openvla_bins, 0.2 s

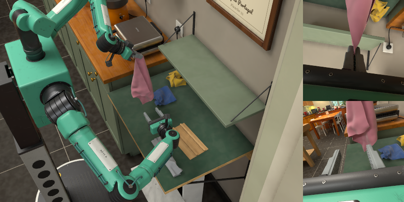R -1 59 1733, -45 -58 68, 89 -35 29, 56. L -59 -222 1691, 70 20 69, -44 -63 64, 2. Base. Camera 1504, -5 -69 -72

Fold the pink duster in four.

128 128 128 128 128 128 129 128 128 128 128 128 128 0 128 128 128
